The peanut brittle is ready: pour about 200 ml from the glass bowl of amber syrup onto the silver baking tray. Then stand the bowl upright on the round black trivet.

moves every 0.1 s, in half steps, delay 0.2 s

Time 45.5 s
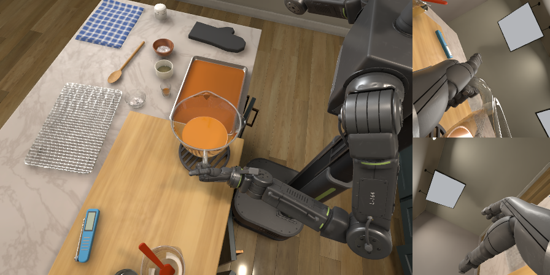C561 R510574442451483414413513547080t513490603i518589604m503590605r489590602l476588586e598638481 L501664325438472573578482559000t546416565i517469552m504465544r490463546l475463542e610660273

L502518492
L504520500
L504518502
L504514502
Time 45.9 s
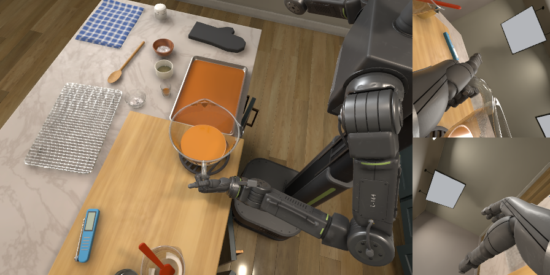C561 R510574442451483414413513547080t513490603i518589604m503590605r489590602l476588586e598638481 L501669320437470571578480560000t546416565i517469552m504465544r490463546l475463542e608657270

L504510502510500496500
L502508502498502496500
L502508502486502496500
L504510504474502493500
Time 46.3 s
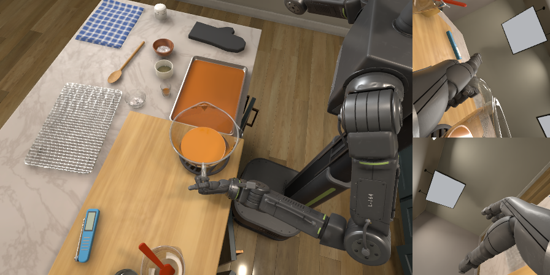C561 R510574442451483414413513547080t513490603i518589604m503590605r489590602l476588586e598638481 L501673320437469571577480560000t546416565i517469552m504465544r490463546l475463542e607658271

L504512504468502493500
L504514504466504493500
L502512502468504493500
L502508502t501500501
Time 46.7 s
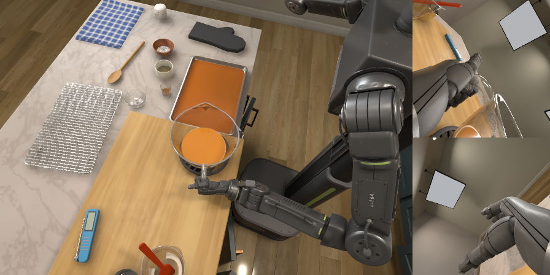C561 R511573442451483414413513547080t513490603i518589604m503590605r489590602l476588586e598638481 L501675321437480575578487561000t546416565i519467548m504464543r490463546l475463542e608658271

Lt504501501
Lt506503502
L502502500494500498500t506503502
hold
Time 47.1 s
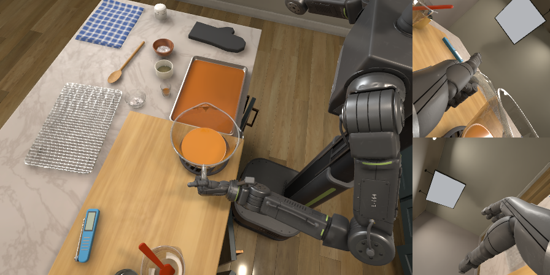C561 R511574442451483414413513547080t513490603i518589604m503590605r489590602l476588586e598638481 L501677321438490578579493561000t547416565i519466548m504464544r490464546l475463542e609658271

Lt503502501
hold
L502504498488498502500i500499497m500498497
Li500500505m500501505r500501505l500501504
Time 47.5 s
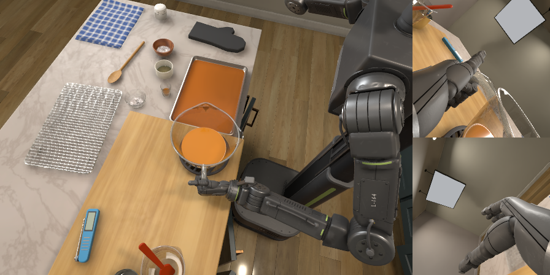C561 R511574442451483414413513547080t513490603i518589604m503590605r489590602l476588586e598638481 L501677322439491578579493561000t554419566i519466548m504464544r490464546l475463542e608658271

Li499493524m500498526r501496525l500498520
Li500473539m500479545r500479539l499485532
Li500467534m500463544r499469537l498479529
Li501470519m500466527r498473521l498479517
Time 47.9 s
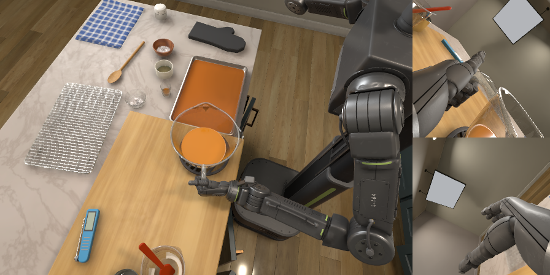C561 R511573442451483414413513547080t513490603i518589604m503590605r489590602l476588586e598638481 L501678321438493578579496562000t554419566i519467554m504466550r490466552l475465547e609658271

Li501486505m500480508l498490505
Li500494501m500493501r500494501l499495501
Li500498500
hold
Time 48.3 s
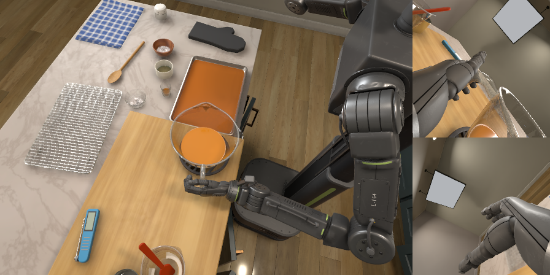C561 R511573442451483414413513547080t513490603i518589604m503590605r489590602l476588586e598638481 L501678321438495578578497562000t554420567i519434588m504432593r489437589l474444576e609658271

hold
hold
hold
L502500500
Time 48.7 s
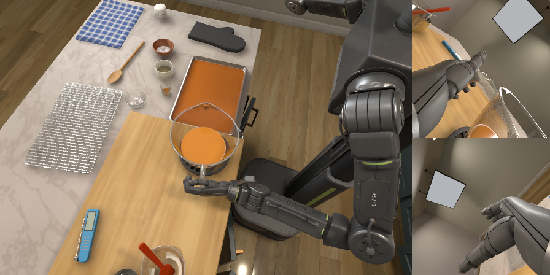C561 R511574442451483414413513547080t513490603i518589604m503590605r489590602l476588586e598638481 L501678321438495578578497562000t554420567i519432588m504430593r489434589l473442576e609658271

L500500502
hold
hold
L502500500
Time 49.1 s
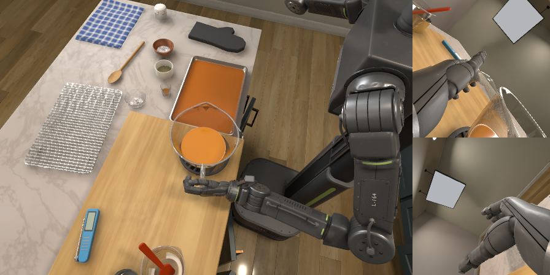C561 R511573442451483414413513547080t513490603i518589604m503590605r489590602l476588586e598638481 L501678321438495578578497562000t554420567i519432588m504430593r489434589l473442576e609658272

hold
hold
L496500494
L488498488
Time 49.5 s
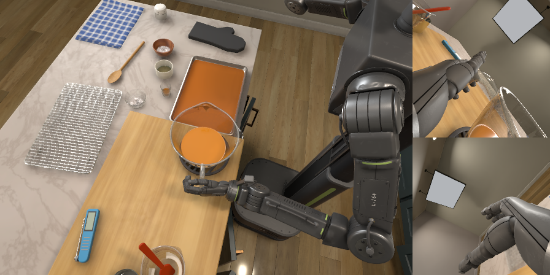C561 R511573442451483414413513547080t513490603i518589604m503590605r489590602l476588586e598638481 L500678322438495578578497562000t554420567i519432588m504430593r489434589l473442576e609658272

L477498477
L469498469
L463496457
L462488449
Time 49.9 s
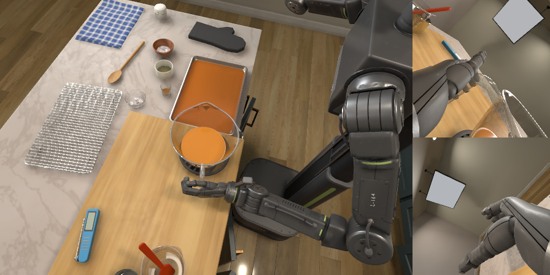C561 R511573443451483414413513547080t513490603i518589604m503590605r489590602l476588586e598638481 L499678320438495578578497562000t554420567i519432588m504430593r489434589l473442576e607658271

L468476441
L478464441
L492450446
L502442454
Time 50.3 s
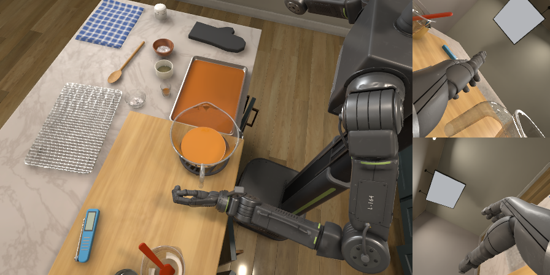C561 R511574442451483414413513547080t513490603i518589604m503590605r489590602l476588586e598638481 L492677312438495578579497562000t554420567i519432588m504430593r489434589l473442576e601654266

L509440464
L513444474500500500500
L513456482
L510466488
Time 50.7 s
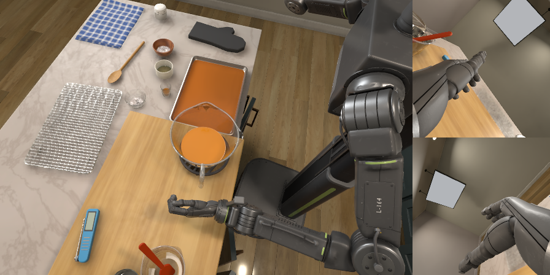C561 R511573442451483414413513547080t513490603i518589604m503590605r489590602l476588586e598638481 L491668304438495578579497562000t554420567i519432588m504430593r489434589l473442576e602647261

L506480492
L504490496
hold
hold
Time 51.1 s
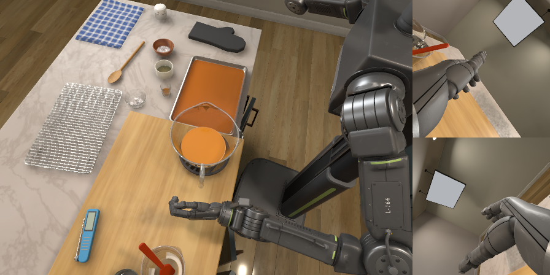C561 R511573442451483414413513547080t513490603i518589604m503590605r489590602l476588586e598638481 L493662301438495578579497562000t554420567i519432588m504430593r489434589l473442576e605644259

hold
hold
hold
hold
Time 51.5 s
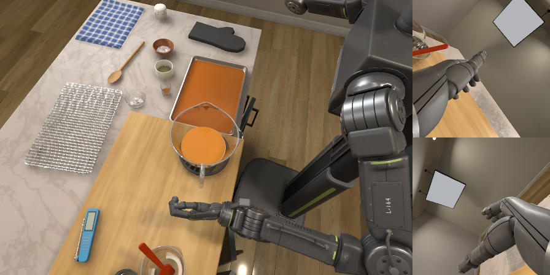C561 R511573442451483414413513547080t513490603i518589604m503590605r489590602l476588586e598638481 L493662301438495578579497562000t554420567i519432588m504430593r489434589l473442576e605644259

hold
hold
hold
hold
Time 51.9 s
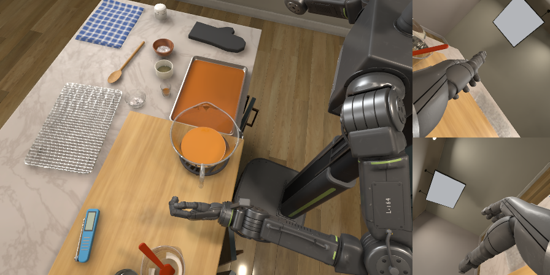C561 R511573442451483414413513547080t513490603i518589604m503590605r489590602l476588586e598638481 L493662301438495578579497562000t554420567i519432588m504430593r489434589l473442576e605644259

hold
hold
hold
hold
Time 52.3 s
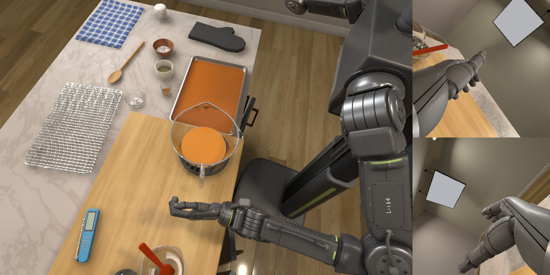C561 R511573442451483414413513547080t513490603i518589604m503590605r489590602l476588586e598638481 L493662301438495578579497562000t554420567i519432588m504430593r489434589l473442576e605644259

hold
hold
hold
hold
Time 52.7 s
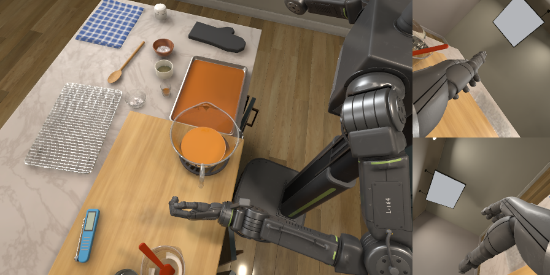C561 R511573442451483414413513547080t513490603i518589604m503590605r489590602l476588586e598638481 L493662301438495578579497562000t554420567i519432588m504430593r489434589l473442576e605644259

done
